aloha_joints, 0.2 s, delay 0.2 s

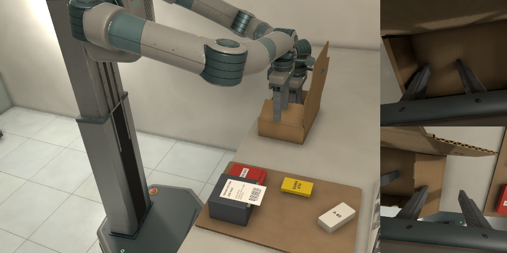R joints 81 19 -98 93 -100 80 -93, 598 -37 128, 0 0 -100, -21 -98 0, 70. L joints 52 24 -65 81 55 -91 37, 639 152 15, 0 0 -100, -21 -98 0, 60. Torso joints 860. Base. Camera 678 -1174 843, -29 78 -55, 96 28 -10
[0.908, 0.425, -1.139, 1.420, 0.963, -1.584, 0.648, 0.47, 1.409, 0.333, -1.707, 1.619, -1.738, 1.388, -1.617, 0.55, 0.860, 0.000, 0.000, 0.000]

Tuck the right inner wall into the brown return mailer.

[0.900, 0.420, -1.145, 1.401, 0.954, -1.565, 0.638, 0.47, 1.321, 0.255, -1.743, 1.486, -1.799, 1.319, -1.646, 0.33, 0.859, 0.000, 0.000, 0.000]
